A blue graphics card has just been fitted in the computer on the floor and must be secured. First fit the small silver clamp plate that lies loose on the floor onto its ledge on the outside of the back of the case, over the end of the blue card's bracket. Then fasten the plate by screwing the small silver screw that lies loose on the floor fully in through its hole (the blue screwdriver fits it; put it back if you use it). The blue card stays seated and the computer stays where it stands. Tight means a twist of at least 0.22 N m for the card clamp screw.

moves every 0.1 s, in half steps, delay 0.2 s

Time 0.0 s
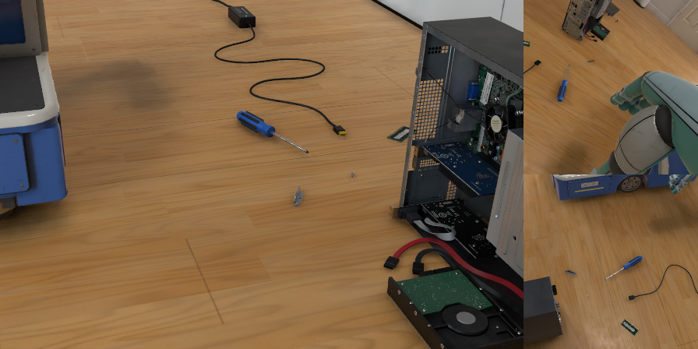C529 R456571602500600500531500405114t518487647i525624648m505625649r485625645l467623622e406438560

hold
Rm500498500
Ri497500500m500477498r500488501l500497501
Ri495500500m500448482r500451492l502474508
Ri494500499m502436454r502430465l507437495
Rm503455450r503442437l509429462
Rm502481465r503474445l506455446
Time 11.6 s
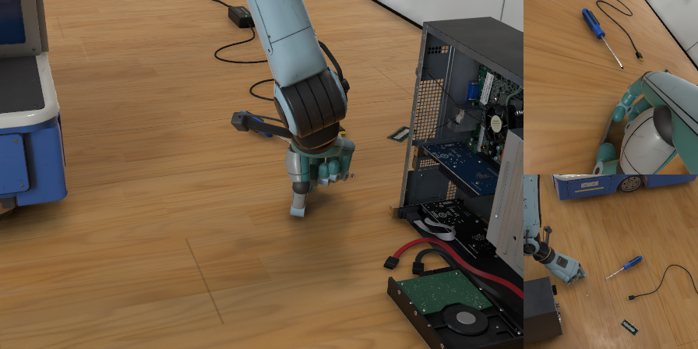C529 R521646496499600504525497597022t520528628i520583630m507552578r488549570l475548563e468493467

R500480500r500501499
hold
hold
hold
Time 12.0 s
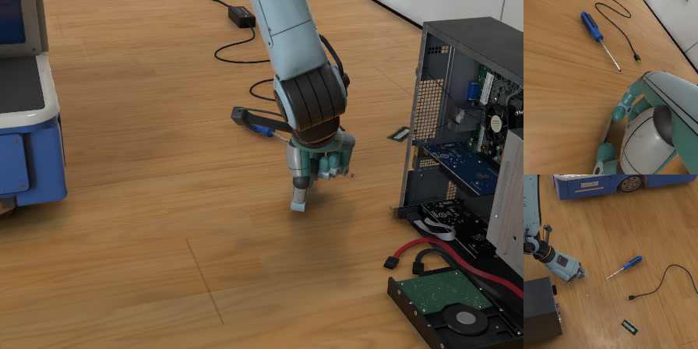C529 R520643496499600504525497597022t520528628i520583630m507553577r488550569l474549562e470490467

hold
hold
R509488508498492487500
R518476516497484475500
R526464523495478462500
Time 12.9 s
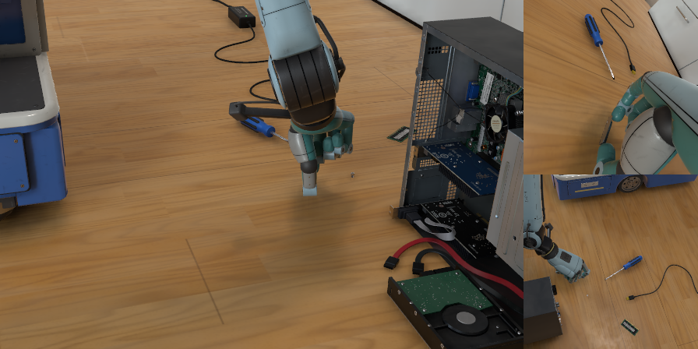C529 R526637499520598502511496599022t520528628i520583630m507553577r488550568l474549562e471482470

R529456518489476458500
R530456516486476458500
R528458515484476457500
R528458512481476458500
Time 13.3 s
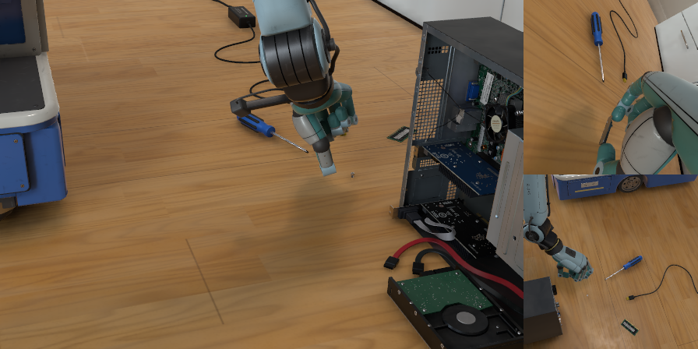C529 R531630502542591501498500600022t520528628i520583630m507553577r488550568l474549562e471475473

R527460510481476458500
R528460508479476459500
R526464507478476460500
R525466506476478459500
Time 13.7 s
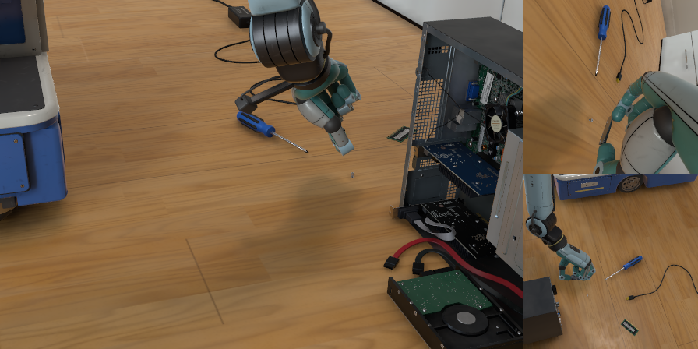C529 R537623504561579499486512598022t520528628i520583630m507553577r488550568l474549562e469471476

R523468505475478461500
R520472503475478461500
R521472501472478462500
R520478498471480463500
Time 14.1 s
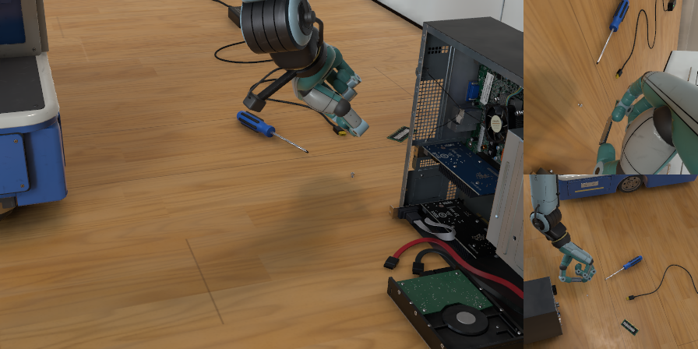C529 R541618505575566498479526594022t520528628i520583630m507553577r488550568l474549562e466469478

R518480497468480464500
R517484496467480466500
R515488495467480466500
R513492494466480467500
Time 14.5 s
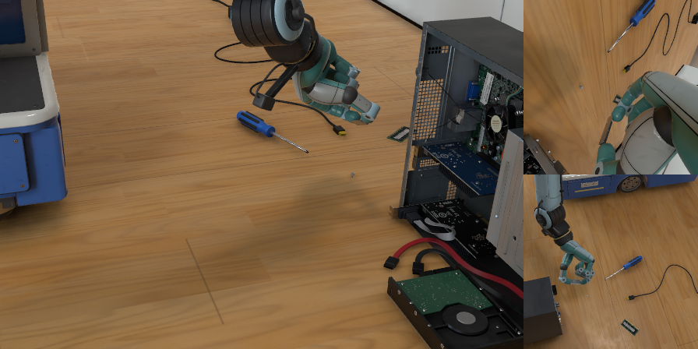C529 R545613504588548499476547585022t520528628i520583630m507553577r488550568l474549562e461468480

R512496491463480468500
R511500490462480470500
R508504491461480471500
R506508490460480473500
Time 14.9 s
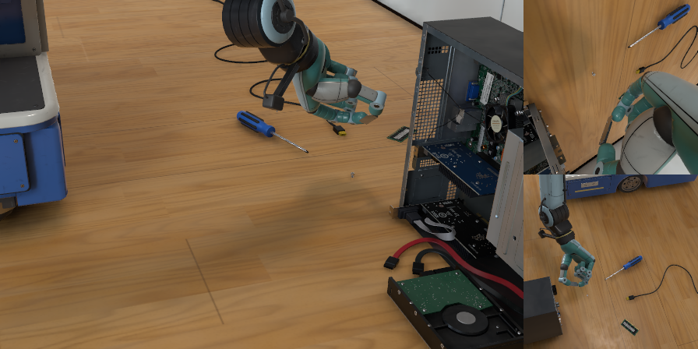C529 R547612503595532501477566572022t520528628i520583630m507553577r488550568l474549562e456471481

R504512490460480473500
R502516489459482475500e474536508
R500520488458482477500e477536507
R500522488457482478500t499503499e486534508
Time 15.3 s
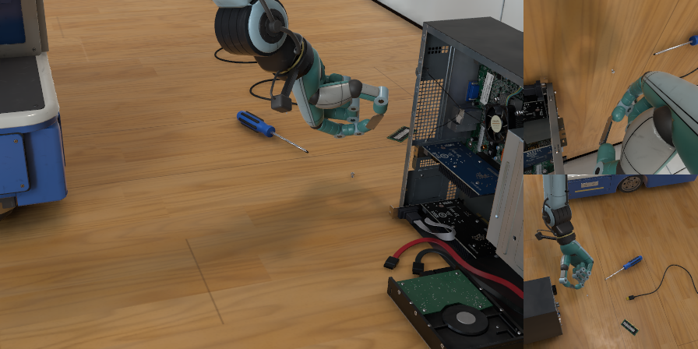C529 R548612502598520506480580556022t520528628i520583630m507553577r488550568l474549562e452475482

R498526487456480480500e491534506
R494528487458480481500e497534505
R492532486457480483500e500534504
R492534486456482484500e494538506
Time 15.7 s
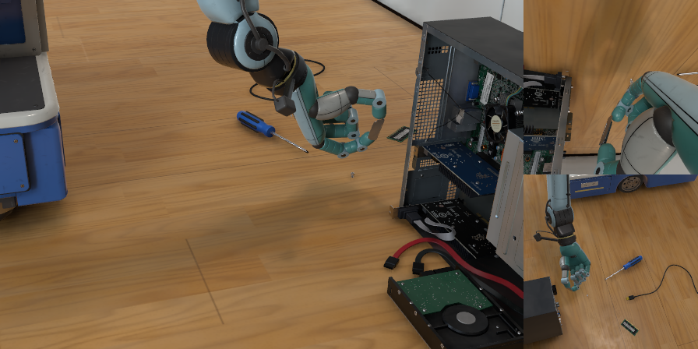C529 R548616500599510514486594532022t519528628i520583630m507553577r488550568l474549562e449482483

R492534486457482485500e494536506
R492526490469488490500
hold
hold
